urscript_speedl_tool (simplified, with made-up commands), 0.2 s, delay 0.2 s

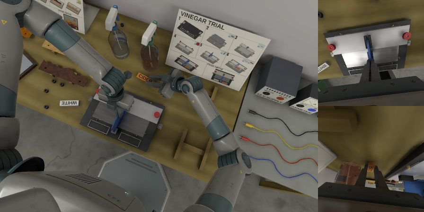R -43 951 403, -67 64 37, -48 0 -88, 24. L -174 894 222, -8 98 -19, 93 0 -38, 3. Base. Camera 974, 0 96 28, 100 0 0

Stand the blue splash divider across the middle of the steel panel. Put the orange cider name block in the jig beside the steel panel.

right: speedl(in_tool([0.000, 0.000, 0.000, 0.00, 0.00, 0.00]), a=5)
right: rq_move(255)
left: speedl(in_tool([0.005, 0.002, 0.024, 0.00, 0.00, 0.00]), a=5)
left: rq_move(255)
set_base([0.000, 0.000, 0.00])
